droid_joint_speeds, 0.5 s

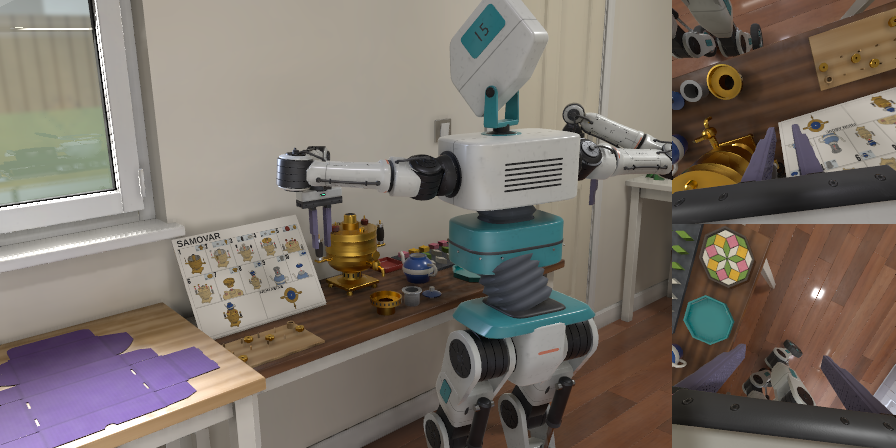R joints 138 100 -105 143 -67 115 -73, 220 -360 299, 0 0 -100, -85 -53 0, 128. L joints 117 77 -117 112 96 -88 40, 393 392 215, 0 -1 -100, -12 99 -1, 28. Torso joints 358. Base. Camera -1276 957 730, 91 -33 -25, -35 -93 -4

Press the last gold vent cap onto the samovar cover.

[0.00, -0.01, 0.00, 0.00, 0.00, 0.00, 0.00, 0.00, 0.15, 0.66, -0.08, -0.06, -0.26, -0.19, -0.02, 0.78, -0.001, 0.000, 0.000, 0.000]
